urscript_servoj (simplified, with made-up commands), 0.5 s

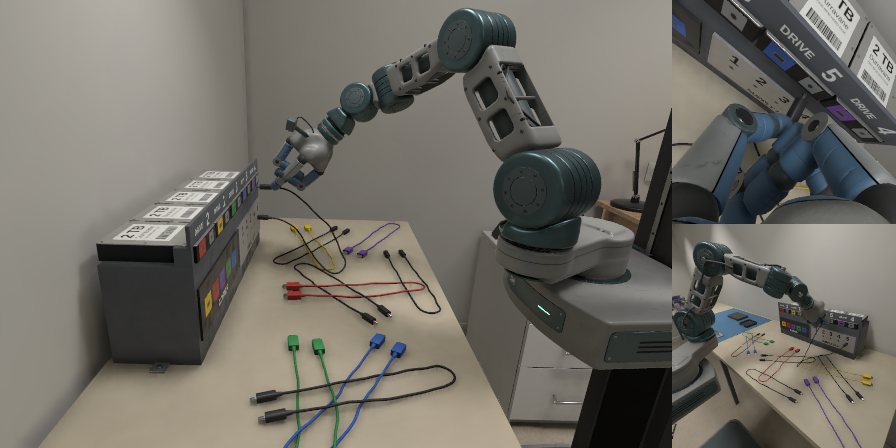R joints -29 90 31 91 -38 23 64, 627 -284 201, 69 -9 -71, -14 -99 -2, 0, tips 0 -2 154, -23 0 96, 0 11 155, 16 0 126. Torso joints 580. Base. Camera 574 665 434, -9 -94 -33, -100 8 3
servoj([-0.4989, 1.5683, 0.5371, 1.5829, -0.6664, 0.4072, 1.1141])
rq_move(255)
set_thumb([0.000, -0.002, 0.154])
set_index([-0.023, 0.000, 0.096])
set_middle([0.000, 0.011, 0.155])
set_ring([0.016, 0.000, 0.126])
set_torso([0.580])
set_base([0.000, 0.000, 0.0000])

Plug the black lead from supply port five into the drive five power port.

servoj([-0.5053, 1.5607, 0.5549, 1.5473, -0.6619, 0.4106, 1.1331])
set_thumb([0.000, 0.014, 0.142])
set_index([-0.024, 0.000, 0.097])
set_middle([0.000, -0.008, 0.144])
set_ring([0.020, 0.000, 0.120])
set_torso([0.577])
set_base([0.000, 0.000, -0.0001])
